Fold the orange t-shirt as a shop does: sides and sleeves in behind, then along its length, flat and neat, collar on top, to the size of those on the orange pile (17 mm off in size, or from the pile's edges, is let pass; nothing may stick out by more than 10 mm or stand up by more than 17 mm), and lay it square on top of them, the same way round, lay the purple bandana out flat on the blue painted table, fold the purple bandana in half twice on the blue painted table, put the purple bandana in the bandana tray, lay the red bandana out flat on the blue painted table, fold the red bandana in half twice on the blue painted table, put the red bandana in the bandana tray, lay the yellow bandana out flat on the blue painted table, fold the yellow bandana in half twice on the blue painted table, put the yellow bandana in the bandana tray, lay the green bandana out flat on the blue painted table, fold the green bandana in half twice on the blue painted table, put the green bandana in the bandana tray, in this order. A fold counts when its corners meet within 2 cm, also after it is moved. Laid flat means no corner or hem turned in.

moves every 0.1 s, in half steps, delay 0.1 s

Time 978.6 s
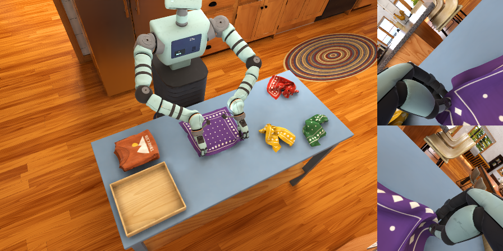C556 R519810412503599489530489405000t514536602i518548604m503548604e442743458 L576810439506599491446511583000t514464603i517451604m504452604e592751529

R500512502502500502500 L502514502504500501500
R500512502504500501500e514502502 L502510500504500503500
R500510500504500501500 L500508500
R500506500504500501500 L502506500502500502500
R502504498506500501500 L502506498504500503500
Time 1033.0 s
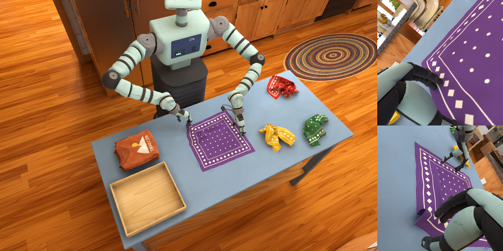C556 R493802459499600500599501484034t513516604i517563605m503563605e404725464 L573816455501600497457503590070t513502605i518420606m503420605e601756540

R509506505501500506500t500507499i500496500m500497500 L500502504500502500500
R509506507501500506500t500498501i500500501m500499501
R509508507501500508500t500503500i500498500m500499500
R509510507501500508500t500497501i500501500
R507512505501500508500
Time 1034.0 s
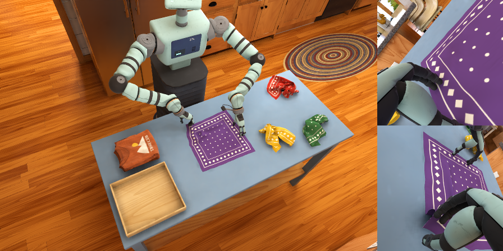C556 R496809461489599502598511484030t513519605i517561605m503561605e413728460 L573816455501600498458503591070t513502604i518420606m503420605e601755541

R498514502
R498514502
R499514504 Lt499500501
R500514502
R500512502
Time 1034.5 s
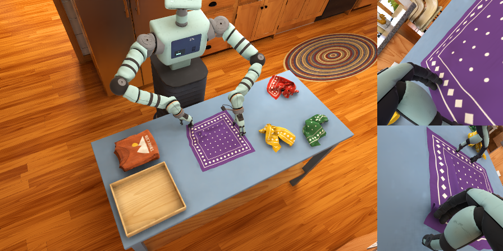C556 R495814461489599502598511485030t513518605i517561605m503561605e413732460 L573816455501600497458503591070t513502604i518420606m503420605e601756541

R498508502
hold
R500500502
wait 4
Ri501500501
hold
R500500502
hold
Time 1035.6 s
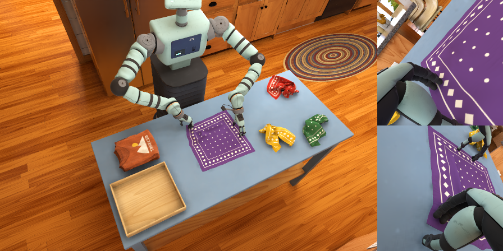C556 R496816460489599502598511484029t513518605i518560606m503561605e413733460 L573816455501600498458503591069t513502605i518420606m503420605e601755540

R499502504i500501500
hold
R496502502i500502500
R492500503
R490500503
R490500501
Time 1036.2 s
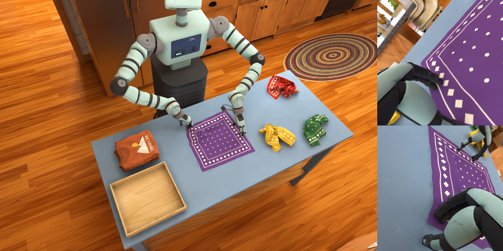C556 R495816461490599502598511484030t513518605i518561605m503561605e413733460 L573816455501600498458503591069t513502605i518420606m503420605e601755540

R488500501
R486500504498502500500
R486500504
R486500504i500499500
R486500502
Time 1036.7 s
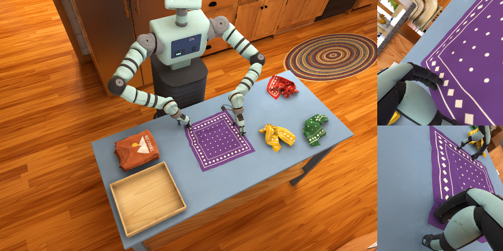C556 R492816461490599501598510484030t513518605i518562605m503561605e410733461 L573816455501600497458503591069t513502605i518420606m503420605e601755540

R486500502
R486500504i499499500
R486500504
R486500502
R488500501i500499500 Lt499501499
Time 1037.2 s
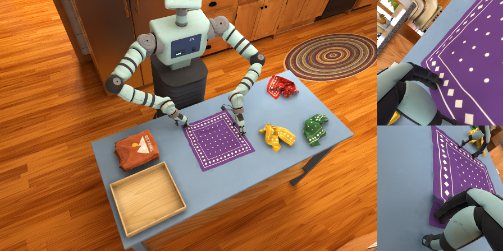C556 R488816461490599501598510483030t513518605i517561605m503561605e407732463 L573816455501600497458503591069t513502605i518420606m503420605e601755540

R488500503
R490500503
R492500503
hold
hold
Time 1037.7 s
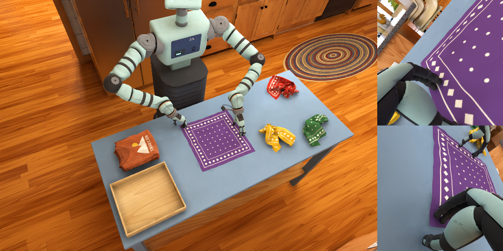C556 R486816461490599501598510484030t513518605i517561605m503561605e405732464 L573816455501600497458503591070t513502604i518420606m503420605e601756541

R498500502 Lt499500501
Ri501499500
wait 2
Lt499500500
hold
R500494502500500500500
R500490502
R500484502500500498500i500501500
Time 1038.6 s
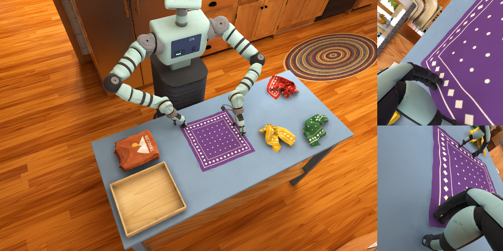C556 R486816461490599501598510483029t513518605i518560605m503561605e404731464 L573816455501600498458503591070t512502605i518420606m503420605e601755540

R500476502500502498500
R500474502500504498500
R500478502500504496500
R500482500500504496500t500495500i499505500m500505500
R504488498500508498500t500489500i499510500m500511500 Lt500499500
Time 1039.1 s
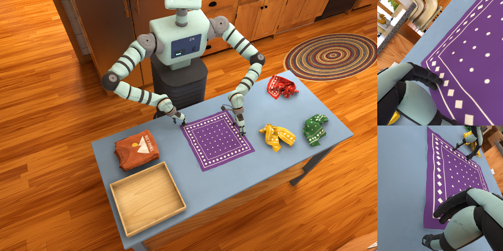C556 R486811461492600501598508481030t513518605i518561605m503561605e402729465 L573816455501600497458503591070t512502605i518420606m503420605e601755540

R509494491500514498500t500484500i500515500m500515500
R514496484498518498500t500483500i500516500m500516500
R517494478498522498500 L500502502
R521494473498526498500
R526496469498530498500 Lt500499500
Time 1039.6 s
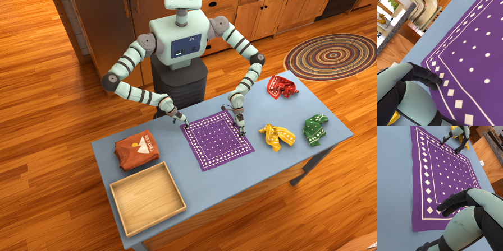C556 R488809457494600502594506468066t513500605i518579606m503579605e403731464 L573816455501600498458503591070t512502604i518420606m503420605e601756540

R528496462498532496500
R529494460496534497500
R531494460496534497500 Lt501499500
R531496460496534497500
R531496458496536497500
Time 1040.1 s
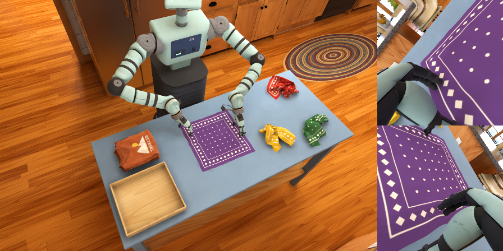C556 R496808447497600501580503440070t513498605i518580605m503581605e409736462 L573816455501600498458503591070t512503604i518420606m503420605e601756540

R531496458498534498500
R529496460498532498500
R528496464496530497500e543510491 Lt501498500
R526496469496528497500
R523496471498524498500
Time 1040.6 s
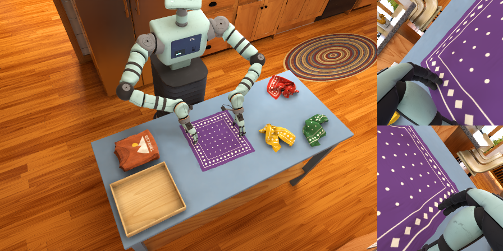C556 R504808435500600499557499418070t513498605i518580605m503581605e420740459 L573816455501600498458503591070t512503604i518420606m503420605e601756540

R519496475498520498500
R514496482498516498500 Lt501498501
R509498489498510500500
R505500493498506500500
R502506500
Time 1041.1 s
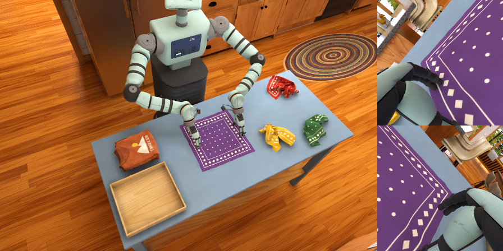C556 R509808428501600498542498409070t513498605i518580605m503581605e427742458 L573816455501600498458503591070t513502604i518420606m503419605e601756540

R500512502
R498518502
R498522502
R500524502
R500522502
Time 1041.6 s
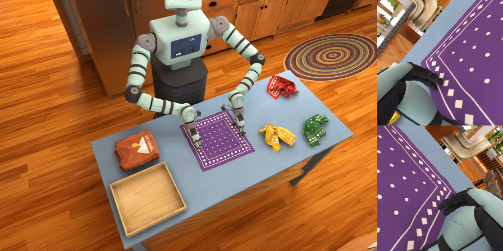C556 R509812428501600497541497409070t513498605i518580605m503581605e429745459 L573816455501600498458502591070t513502604i518420606m503419605e601756540

R500516502
R500508502
hold
hold
hold
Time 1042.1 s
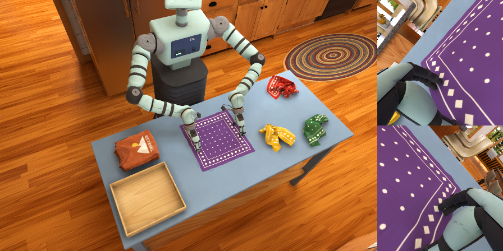C556 R510816428501600497541497409070t512498605i518580605m503581605e429748459 L573816455501600498458503591070t513502605i518420606m503419605e601756540

Rt501501499 L500504502
R498502500
hold
R500502500
R500502500 L500506502
Rt501502501
R498504500
L500504502
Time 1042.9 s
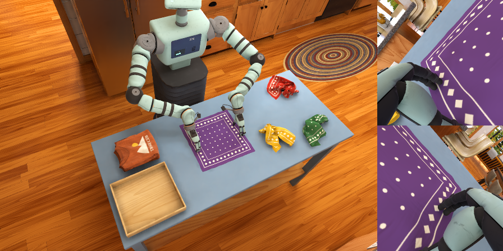C556 R510816428501600498541498409071t513497604i518580605m503581605e429748459 L573816455501600498458502591070t513502605i518420606m503419605e601756540

hold
Rt501503501i500499500m500499500 Lm500501500
Rt501504501
R500502502t500504501 Lt500497500i500501500
Rt500508501i500497501m500498501 Lt500492501i499505501m500502500
Rt501512501i500494501m500497500 Lt500486501i499508501m500504500
R498504500t501514501i500493501m500496500 Lt500485501i499508501m500505500
Rt501501500i500502499m500500499 L500506500t501485501i500506500
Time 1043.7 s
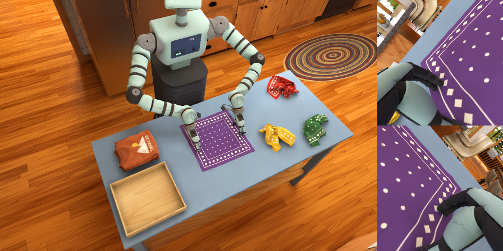C556 R510816429501600498541498409064t512500605i518576606m503578605e430748459 L573816456501600498458502591063t512499605i517425606m503422605e601756540

R500504498t501507501i500499500m500497500 Lt501489500m500503500
Rt500498499i500504499m500501500 L502506500t501504499i501494499m500498500
Lt501506499
Rt501499500m500499500 L502504500i500495499m500498500
R498502500t501506501i500497500m500496500
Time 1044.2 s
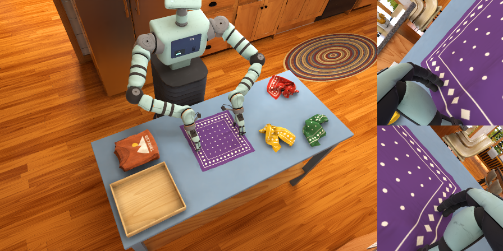C556 R510816428501600498541498409065t512500604i518577606m503577605e430748459 L573816455501600498458502591060t512496605i518424606m503423605e601756540

Rt501503500i500499500m500499500 Lm500501500
Rt501508500i500497500m500499500 L499504504
Rt501513500i500495500m500498500
Rt500502500i500501500m500501500 Lt501502500
Rt500501500i500501500m500501500 Lt501499500i500501500m500501500
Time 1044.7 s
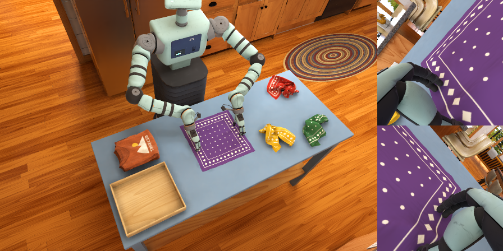C556 R510816428501600498541498409057t513504604i518573606m503574605e429748459 L573816455501600498458503591062t512498604i518424605m503424605e601756540

L500506502t500496500i500502500
Rt500499500 Lt501491500i500505500m500502499
Lt501490500i500505500m500503499
R498504502t500500501i500499500m500499500 Li500505501m500503500
Li500503500m500503500
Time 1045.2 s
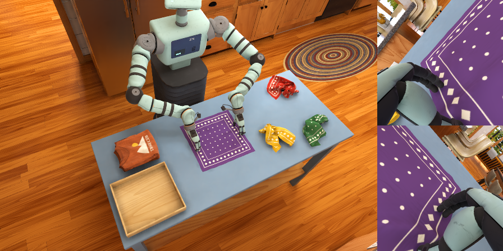C556 R510816428501600498541497409059t513504604i518575606m503575605e429748459 L573816455501600498458502591057t512497604i518428605m503426605e601756540

Rt500501500 Lt500494501
Ri500499500m500499500 Lt500497500i500499499m500500501
Lt500500501i500496500m500498501
L500504500m500498500
Li500497500
Lt501500500
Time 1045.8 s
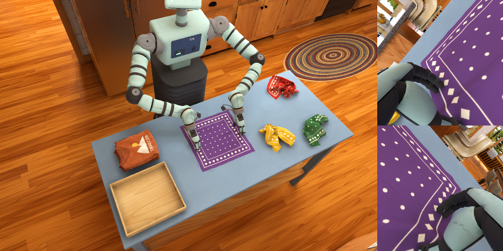C556 R510816428501600498541498409057t512504604i518574606m503574605e429748459 L573816455501600498458502591055t512495605i518428605m503427606e601756540

R498502500i500499500m500499500 Lt501499500
Rt501502500
Rt500503500 Li500502500m500501500
R498504500t500508500i500497500m500498500 Lt501494500i500505500m500502500
Rt500503501i500500499m500499500 Lt501499500i500501500m500501500
Rt500508500i500497500m500498500 L500506502t501493500i500504500m500502500
Rt500502500i501500500m500499500 Lt501498500i500499500m500501500
Ri500499500
